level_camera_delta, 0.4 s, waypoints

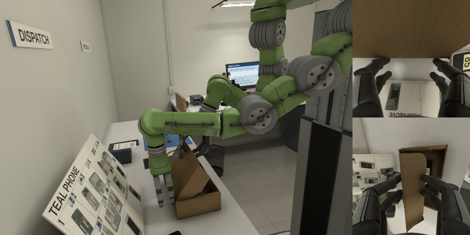R 23 355 728, -46 88 -11, 86 48 19, 38, tips 18 -27 145, 18 27 146, -18 27 145, -18 -26 146. L -78 455 628, 5 100 1, 21 0 -98, 91, tips 18 53 146, 18 -53 147, -18 -53 147, -18 52 147. Base. Camera 1320, -2 29 96, 100 8 0

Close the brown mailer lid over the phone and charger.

R510517502499500506491t500504500i500495499m500495500r500506499 L500500500500500500501t500500500i500500499m500499500r500500500 B500500500
